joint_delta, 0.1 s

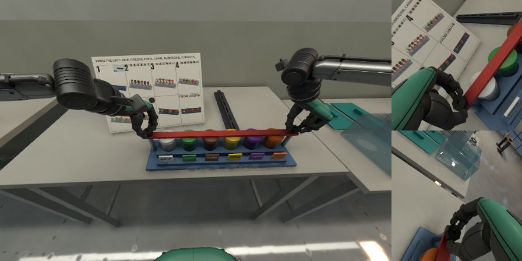R joints 130 60 -120 110 79 -111 137, 466 -352 117, 0 0 -100, -7 -100 0, 26, tips 14 25 124, 25 68 126, 6 65 125, -10 43 56, -22 42 51. L joints 137 60 -122 129 75 -54 53, 469 137 117, 0 1 -100, -93 36 0, 26, tips 15 -25 125, 24 -67 126, 7 -67 126, -10 -41 66, -22 -40 59. Torso joints 209. Base. Head -2 34. Camera 160 -3 411, 72 -3 -70, -4 -100 1

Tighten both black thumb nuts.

R550587472602392594278505t500497500i500503500m500504500r500500500l501499501 L502501501501502498500484t500500499i500501500m500502499r500500500l500500499 T499 B500500500 E501499
